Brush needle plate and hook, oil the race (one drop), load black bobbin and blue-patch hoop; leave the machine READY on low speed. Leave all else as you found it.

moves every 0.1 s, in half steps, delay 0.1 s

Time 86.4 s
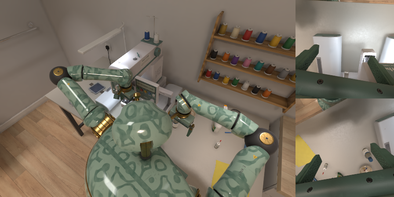C547 R540674357500600500427500569110e594619310 L469677404500600501427500568110e399609387

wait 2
R500502500e500496500 L500502500e501498506
Re500492498 Le500494510
Re498488498 L500500498e500490514
Re498486498 Le500490514
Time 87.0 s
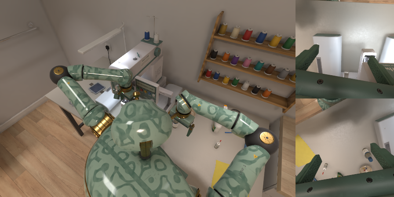C547 R540675357500600500427500569110e594617310 L469678404500600501427500568110e399608389

Re498486498 Le500490512
R500498500e498488498 L500498500e500490510
Re498488498 L500496500e499492508
R500498498e500492498 Le499496506
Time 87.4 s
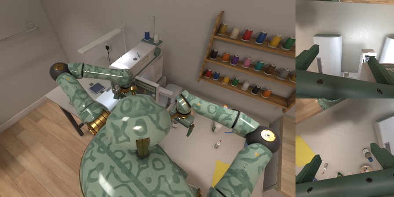C547 R540674357500600500427500569110e593614309 L469677404500600501427500568110e399606392

hold
hold
hold
hold
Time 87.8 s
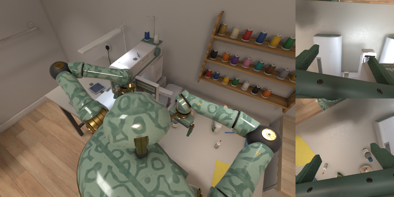C547 R540674357500600500427500569110e593614309 L469678404500600501427500568110e399606392

R502498498500502500495 L500500498500502500497
R520500487502506498500 L506506497502514498500
R540502472503510495493 L513514494503530493493
R559500461503514493500 L519522491505548491500
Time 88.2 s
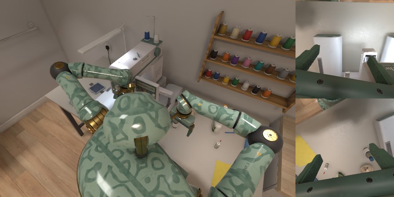C547 R543675355501600500430501571098e597613305 L469679404502600501432500573100e399609393

R572500452503518491493 L524530488506564489493
R575502450505520491500 L528534486508572487500
R575502450505520491493 L530536485508574485494
R575502450503518491500 L530536485508574487500
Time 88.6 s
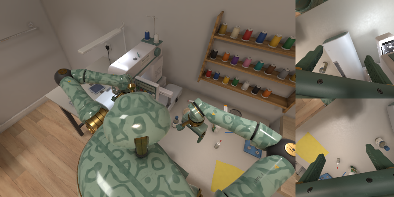C547 R559675344507600503440502580084e606612290 L475686402512599503475500597087e397622395

R575502450503518491493 L528536486510574486500
R575502450503520491500 L528536486514574486500
R575500448503520491493 L528536486518574485500
R575500448505520491500 L528536486520572487500
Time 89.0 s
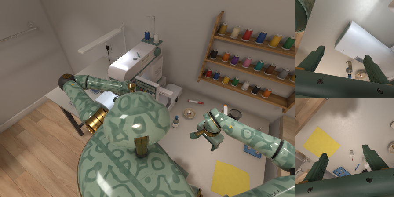C547 R575676333514599505452502588070e613612272 L481695399523597502531491594087e398630397

R575502450505520491492 L530534485522570486497
R575502450503520491500 L530534485522572484497
R575500450503518491493 L528534486522572484500
R575500450502518490500 L528534486526570486500
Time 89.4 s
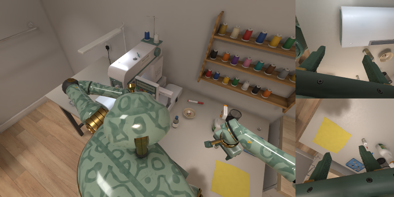C547 R592676322520598505466502594055e615613254 L488703396534594501574472561084e398638397

R575502450502520490493 L528534486528568486500
R577500450505520491500 L528534487530568485500
R573500450505520491496 L530530485532568485500
R562500458503516491500 L534522483534566485500
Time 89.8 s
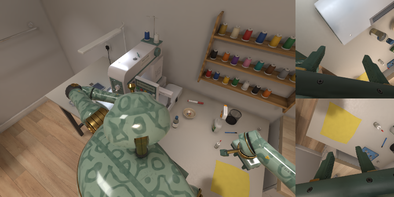C547 R610677309528596505482500598044e613617237 L495712392546589500589454500084e400648396

R546500469501512494500 L538516482538566484500
R526500484 L542508481540564484500
L543502479542562485500
L545500479544560485500
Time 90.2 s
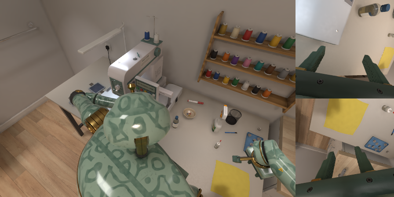C547 R617677305530595504488500599044e612619232 L503714388554584501574453452084e403659395

L545500479544560485500
L543500477546558485500
L543498477548556484500
L543498477546556485500
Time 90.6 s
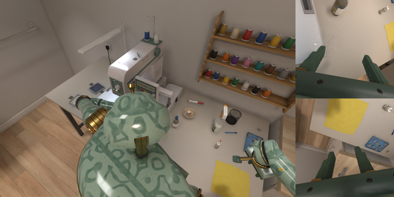C547 R617677305530595504488500599044e612619232 L513715383564577502537471412084e408668393

L539500480542552485500
L530500485533540489500
L521498489521526493500
L509500495512512496500
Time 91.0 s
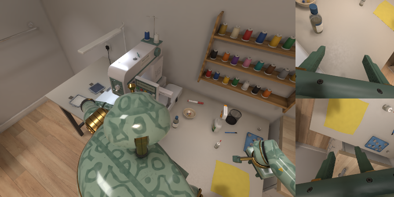C547 R617677305530595504488500599044e612619232 L521715380570571499502497400084e412672394

L502500498
hold
hold
hold
B501501506
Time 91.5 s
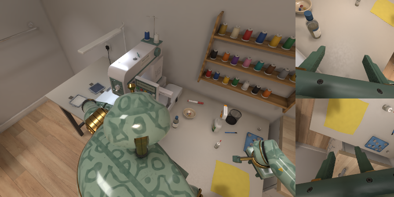C547 R617677305530595504488500599044e612619232 L522715379571570499499500400084e412672394

B504502517
B507503530
B509504540
B511505550
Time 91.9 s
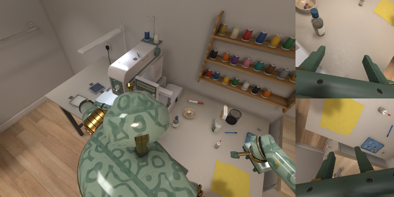C547 R616677316530595506481500598044e617619246 L516715383571570504505500400084e404672390

B513506559
B514507566
B515507571
B516508574
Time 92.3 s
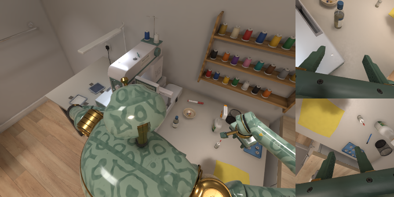C547 R610677346528595512463500593044e625619279 L500715394569571517524500403084e388672379

R500498498 B517508576
B516508574
B515507572
B515507567
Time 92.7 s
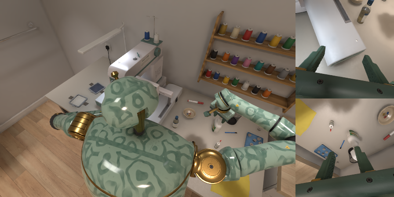C547 R596677381525595518443500582044e625619319 L477715402563571532546500411084e372672361

B513506560
B511505551
B509505542
B507503531
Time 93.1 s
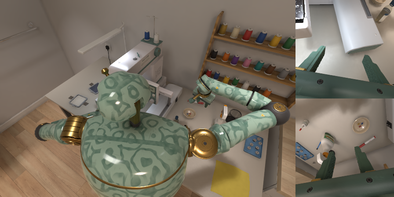C547 R579677405522595522429500571044e620619346 L459715405556570543561500420084e363672347

B505502519
B502501508
hold
hold
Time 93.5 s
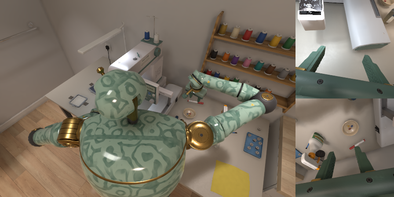C547 R574677411520595523426500567044e618619352 L453715405554570546564500424084e361672344

hold
hold
hold
R496502499500500502500
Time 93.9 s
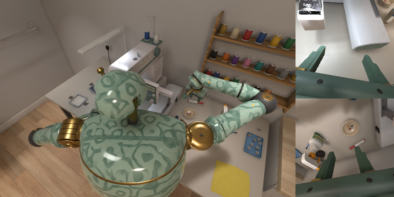C547 R574677411520595523426500567044e618619352 L454715405554570546564500423084e361672344

R488506500499502508500
R476514504498504516500
R463520508496508525500
R449524508495512533500
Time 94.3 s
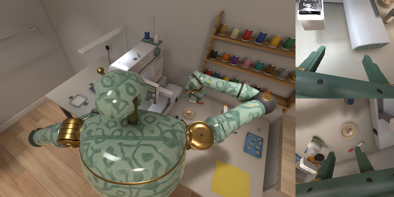C547 R569680411510597521429492570044e618621354 L454715405554570546564500423084e361672344

R432526508495516543500e496516511
R421526510492524552500e495518509
R411520514487532561500e496528513
R404510521484540569500e498534510
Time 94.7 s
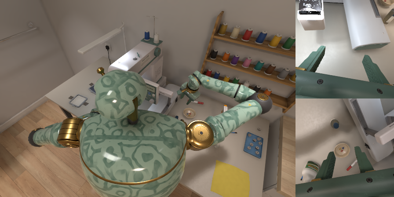C547 R554685413482597516445476580044e617625357 L454715405554570546564500424084e361672344

R402498531481548576500e497538509
R407486543478556580500e499538506
R422474559472566583500e499542504
R443466576466574584500
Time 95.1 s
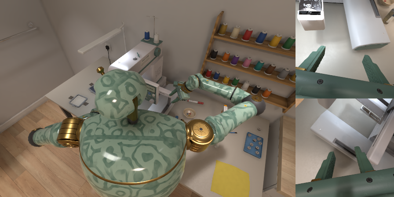C547 R534684422438576519497473596044e616633359 L454715404554571546564500423084e361672344

R471466589465578584500
R503474599462582583500
R537484606460584579500
R565502603461584575500
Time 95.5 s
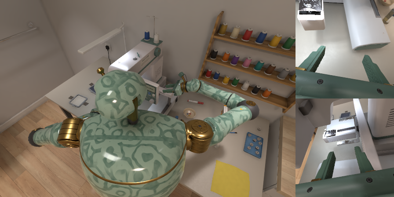C547 R532678445423536552562525574044e615644359 L454715405554570546564500423084e361672344

R587520594462584571500
R603536579465580562500
R610550560468574554500
R608558542471568547500
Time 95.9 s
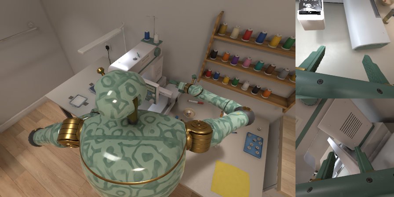C547 R553686462451523584567571520044e614652357 L454715405554570546564500423084e361672344

R599556527476560538500
R585552513480550529500e496526488
R565544504485538523500e496524488
R544532499490526514500
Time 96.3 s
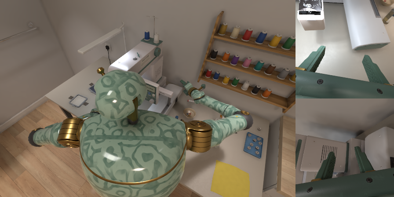C547 R570696466476528593551585487044e614657354 L454715405554570546564500423084e361672344

R524514500497514507500
R508504501
hold
hold
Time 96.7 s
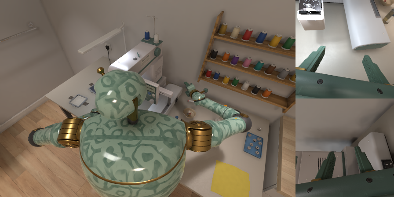C547 R574699466483529594545587481044e614658354 L454715405554570546564500423084e361672344

hold
hold
R500498498
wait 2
R498504498491504509494
R496510499481508521482
R494516499471512533500
